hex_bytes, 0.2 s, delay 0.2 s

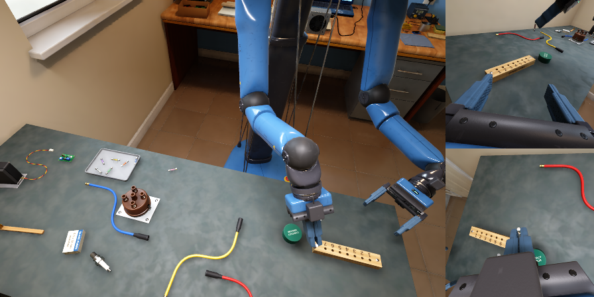R 243 579 216, 25 79 -56, -97 19 -18, 6. L 484 633 305, -81 34 -47, -50 0 86, 94. Base. Camera 708, 2 75 66, 100 -3 0

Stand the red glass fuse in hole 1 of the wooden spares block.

7E557E95E84D88364AEE1800800800800800800000800800800
